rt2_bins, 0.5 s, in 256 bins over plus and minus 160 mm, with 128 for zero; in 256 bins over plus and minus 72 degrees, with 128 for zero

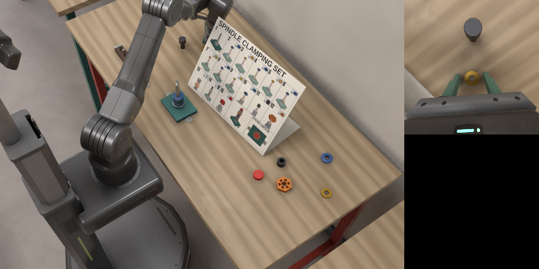R 638 316 865, -22 15 -97, 55 83 0, 54. Base. Camera -123 -792 2249, 31 46 -83, 83 -56 0

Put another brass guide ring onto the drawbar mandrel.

0 128 128 128 128 128 128 187 128 128 128
